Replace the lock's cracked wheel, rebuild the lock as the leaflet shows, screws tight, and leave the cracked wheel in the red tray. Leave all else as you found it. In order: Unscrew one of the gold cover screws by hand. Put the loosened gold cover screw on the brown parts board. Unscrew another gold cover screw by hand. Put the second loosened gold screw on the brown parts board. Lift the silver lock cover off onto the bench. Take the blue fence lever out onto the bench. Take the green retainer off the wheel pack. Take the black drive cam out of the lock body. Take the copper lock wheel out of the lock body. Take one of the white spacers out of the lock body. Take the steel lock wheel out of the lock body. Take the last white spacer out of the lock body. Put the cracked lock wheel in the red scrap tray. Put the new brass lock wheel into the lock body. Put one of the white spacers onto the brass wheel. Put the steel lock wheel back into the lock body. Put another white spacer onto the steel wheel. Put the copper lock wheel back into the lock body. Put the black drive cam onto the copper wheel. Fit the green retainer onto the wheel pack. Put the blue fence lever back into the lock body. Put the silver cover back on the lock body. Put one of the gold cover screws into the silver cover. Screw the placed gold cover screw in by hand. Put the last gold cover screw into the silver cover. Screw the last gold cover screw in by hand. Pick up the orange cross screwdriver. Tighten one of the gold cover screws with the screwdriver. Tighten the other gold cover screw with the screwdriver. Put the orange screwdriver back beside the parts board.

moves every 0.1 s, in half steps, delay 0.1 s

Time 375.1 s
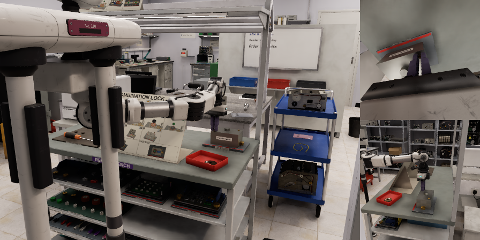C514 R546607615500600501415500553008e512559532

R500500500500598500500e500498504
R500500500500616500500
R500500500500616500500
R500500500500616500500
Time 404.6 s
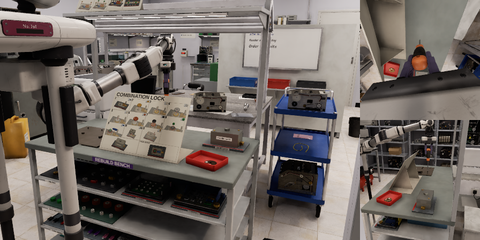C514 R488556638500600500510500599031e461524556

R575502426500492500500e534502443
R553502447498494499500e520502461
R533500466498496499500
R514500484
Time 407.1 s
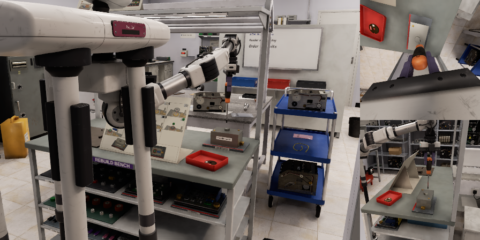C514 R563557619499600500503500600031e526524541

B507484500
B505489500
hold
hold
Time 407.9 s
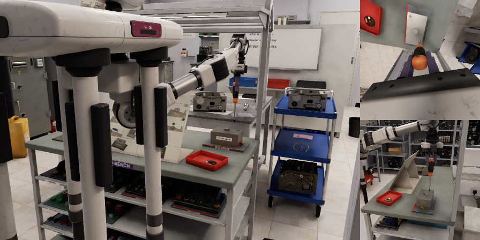C514 R571557619500600500503500600031e534524541

hold
hold
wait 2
R502500496500504500500
R503500493500508500500
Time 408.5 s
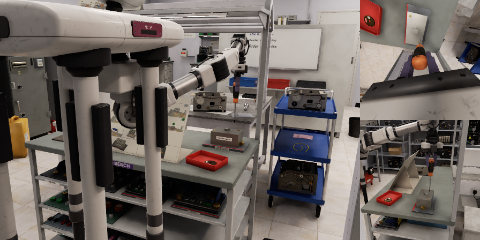C514 R571557619500600500503500600031e534524541

R508502486500514500500
R512506483500520500500
R511514485500518500500
R506520492500510500500
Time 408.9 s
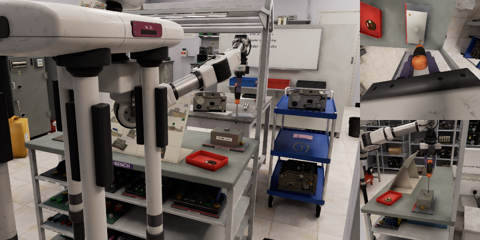C514 R573558616500600500515500599031e536524539

R502518495500504500500
R501510498
R500504500
hold
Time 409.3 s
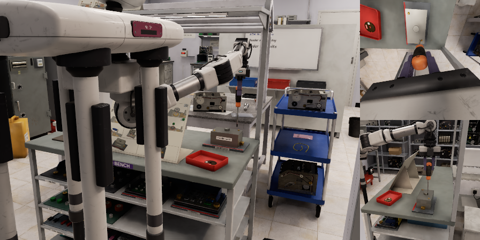C514 R574561615500600500518500598031e537526537

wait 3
R502500501
R506500501
R510500502501502503500
R512500503
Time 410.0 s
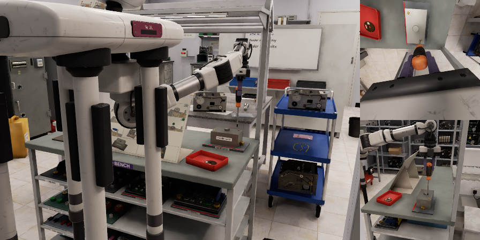C514 R574562616500600500518500598031e537526537

R509502504
R509502504
R507504503
R504508502
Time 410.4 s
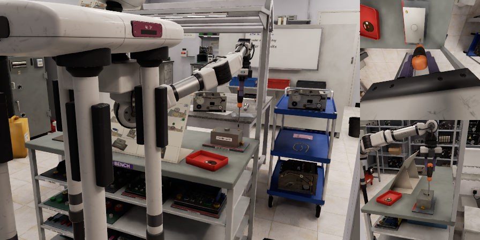C514 R577562616498600501519499598031e536527540

R502510501
R500510500
R498510499
R500508500
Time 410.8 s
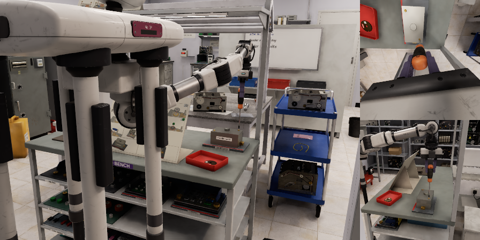C514 R577564617499600501519499598031e537528540

R500508500
R500510500
R500510500
R500510500e502498496
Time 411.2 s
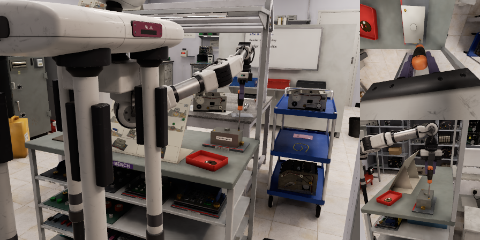C514 R577566617498600501519499598031e537529539

R500500500
hold
hold
hold
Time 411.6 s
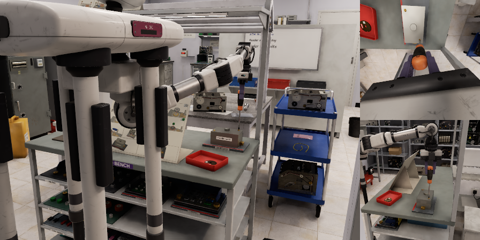C514 R577566617498600501519499598031e537528539

hold
hold
R500504500500522500500
R500506500500546500500
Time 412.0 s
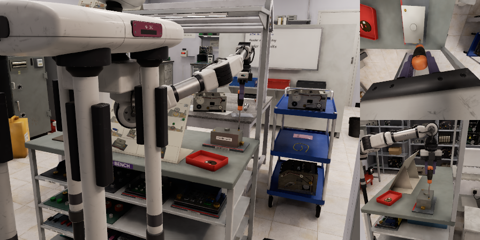C514 R577566617499600501521499598031e537528539

R500506500500556500500
R500506500500556500500
R500506500500556500500
R501508498502558501500
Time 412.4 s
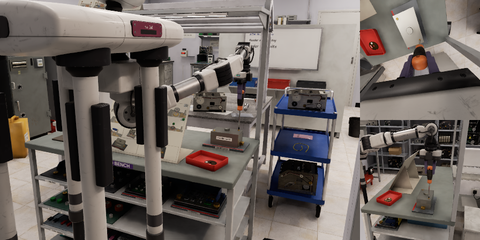C514 R577566616499600501557499582031e538528538

R501508498502558501500
R500508500500558500500e501496494
R499508502500558500500e499492497
R500508500500556500500e500496496
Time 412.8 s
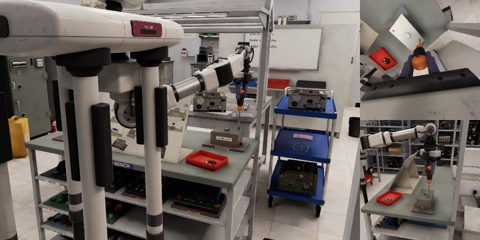C514 R576566616500600502586499551031e538528537

R500508500500542500500
R502508501500526500500
R502508501500520500500
R502508501500518500500
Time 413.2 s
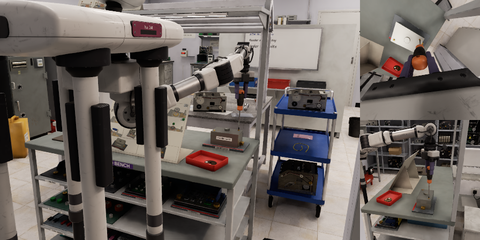C514 R576566616500600502597499526031e538527536

R502508501500518500500
R501508503500522500500
R499508502500534500500
R499508502500548500500e498494495
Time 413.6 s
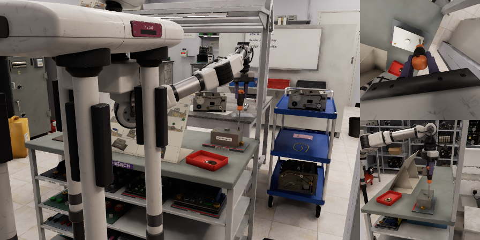C514 R576566616500600502600500510031e538527536

R500508500500554500500e498492495
R500508500500556500500e499496497
R499508502500556500500e500498500
R501508503500556500500e499498502
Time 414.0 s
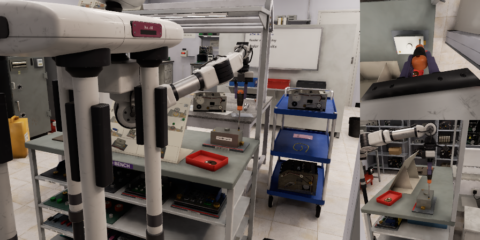C514 R576566616501600502595499470031e537526536

R501508503500556500500e498498499
R499508502500556500500e498498499
R499508502500556500500e498496499
R499506502500554500500
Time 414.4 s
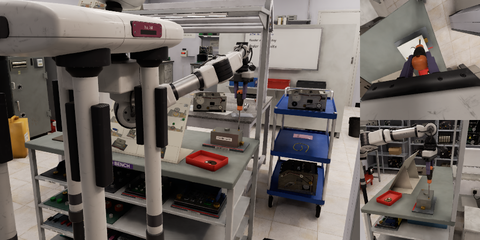C514 R576566616501600501575500434031e537525536

R501506503500554500500
R499506502500556500500
R499506502500558500500
R502506501500556500500e497494501
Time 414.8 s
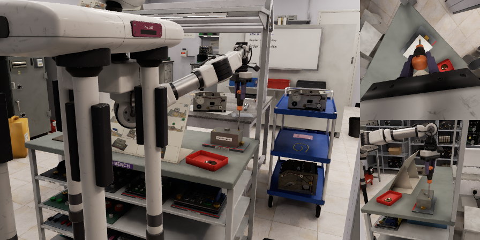C514 R575566616502600500543500410031e536524537

R502506501500544500500
R502506501500532500500
R502506501500524500500
R502506501500522500500
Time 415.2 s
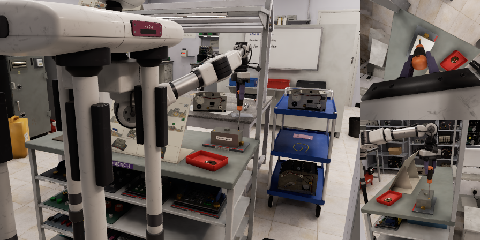C514 R575566617501600500518500402031e536523537

R502506501500524500500
R502506501500524500500
R502506501500524500500
R502506501500524500500
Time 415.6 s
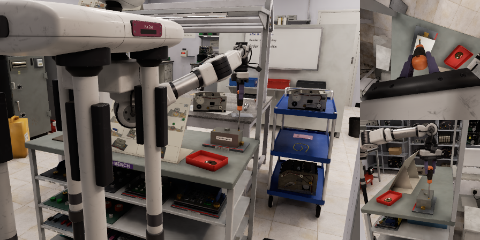C514 R575566617501600500504500400031e536523537

R502506501500524500500
R502506501500524500500
R502506501500524500500e497494503
R502506501500524500500
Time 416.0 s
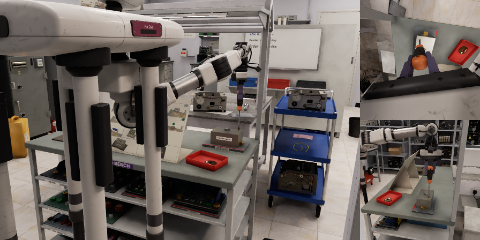C514 R575566617501600499490500400031e536523538

R502506501500524500500
R502506501500524500500
R502506501500524500500
R502506501500524500500
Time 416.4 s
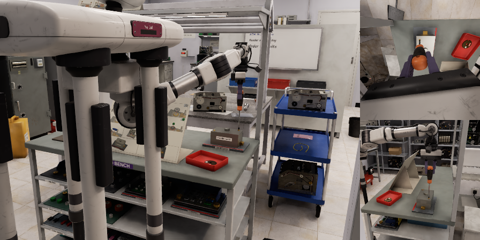C514 R575566617502600499477500403031e535522538

R502506501500524500500
R502506501500524500500
R502506501500526500500
R500500500500496500500
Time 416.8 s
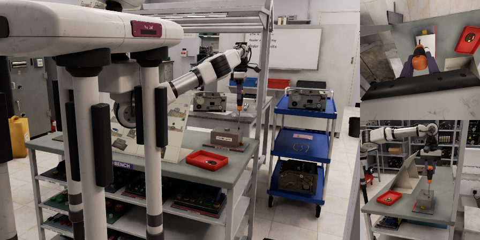C514 R575566617502600499464500407031e535522538

hold
hold
hold
hold
R501494503
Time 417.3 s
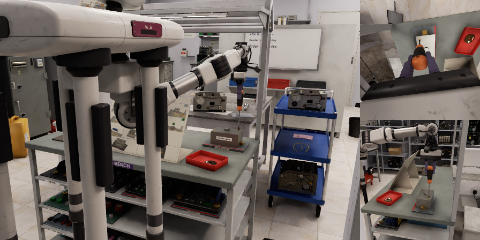C514 R575566617502600499467500406031e535522538

R501488503
R499480502500498500500
R496476498500490500500
R492478499500472500500
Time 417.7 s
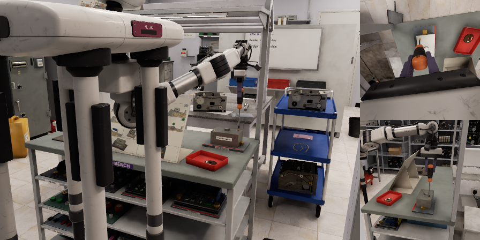C514 R575563617501600499469499405031e534522539

R487482499498452499500e497490497
R478488499498426499500e500490489
R472494498499406502500e505494480
R470498498499396502500e509500480
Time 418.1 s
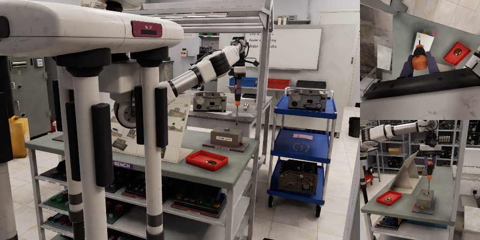C514 R571560617502600499513499401031e534520538

R472500498499392502500e510504483
R470500499499390502500e509508484
R471500500499390502500e507508485
R471500500499388502500e507510490
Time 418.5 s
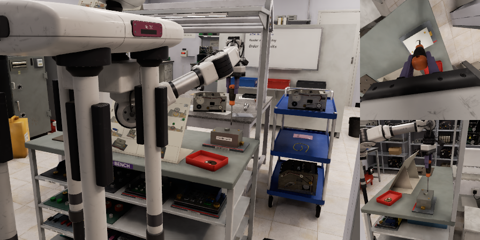C514 R565560617502600501582499442031e536520534

R471500500499388502500e508510493
R471500500500390500500e508512493
R471498502500390500500e506512496
R471500502500390500500e506514501
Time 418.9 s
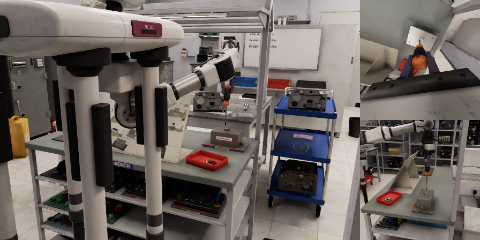C514 R559560617500600502597499523031e538523531

R471502502500390500500e505514502
R471504502498390499500e505514504
R470506504497392501500e503514508
R472508505499400502500e504514506
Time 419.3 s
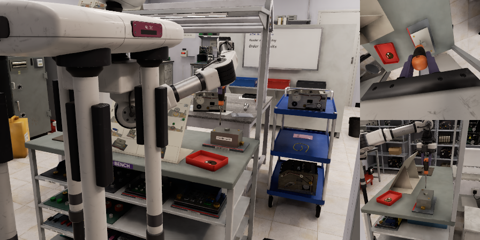C514 R552560618499600501548499588031e539526532

R477508503500414500500e504514502
R484508502500440500500e503510503
R490506502499464502500e501508503
R496502500500482500500
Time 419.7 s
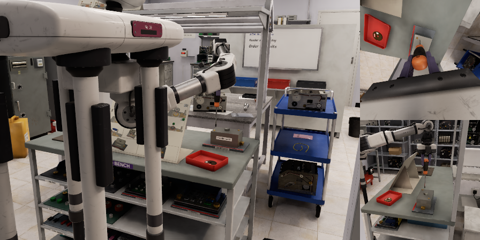C514 R548562618498600500494500600031e540529533

hold
R500498500
hold
hold
hold
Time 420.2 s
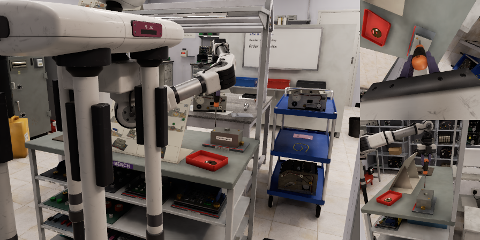C514 R547562619498600500489500599031e540529533

R499500497500494500500
R499500493502484501500
R498500490501480503500
R496502489499486502500
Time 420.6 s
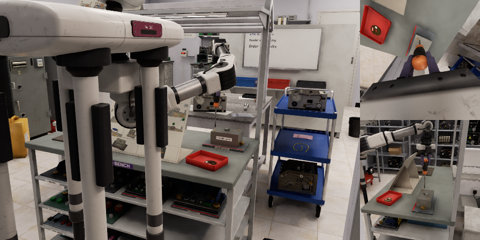C514 R547562618498600501482499598031e540529532

R493504490500494500500
R496506494
R500506496
R499508497
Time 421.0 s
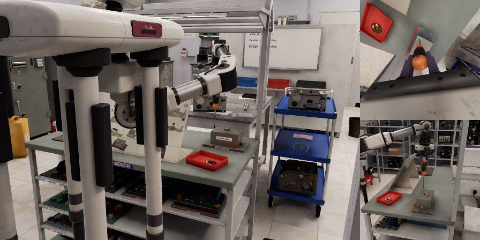C514 R546563616498600501478499597031e541531530

R498510499
R500510500
R502510501
R500510500
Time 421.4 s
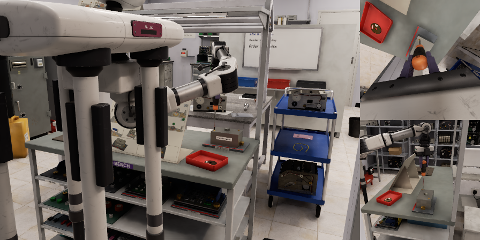C514 R546565616498600501478499597031e542532529

R499510502
R500500500
hold
hold
